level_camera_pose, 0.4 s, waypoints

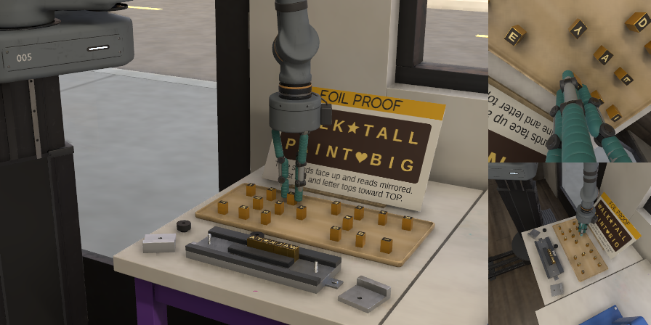R 97 558 1390, 1 100 0, -58 1 -82, 20. Camera 587, 0 34 94, 100 1 0
R524640598501600500442501418020

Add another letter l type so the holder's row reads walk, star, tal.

R524631597501600500442501419017
